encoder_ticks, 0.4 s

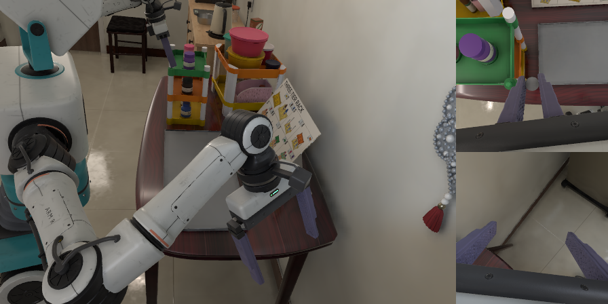R joints 121 85 -90 102 -102 105 -89, 427 -546 1109, 33 -26 -91, -94 -22 -27, 128. L joints 109 69 -85 94 -86 93 16, 514 393 1087, 34 -7 -94, -19 -98 0, 23. Torso joints 346. Base. Camera 94 -864 1626, 41 71 -58, 90 -42 12
3422,3013,1024,3211,890,3239,1036,128,3287,2830,1083,3123,1065,3103,2228,23,346,0,0,2048

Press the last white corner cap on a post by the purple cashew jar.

3423,3013,1024,3211,890,3239,1036,128,3269,2842,1085,3038,1047,3092,2139,12,346,0,0,2048
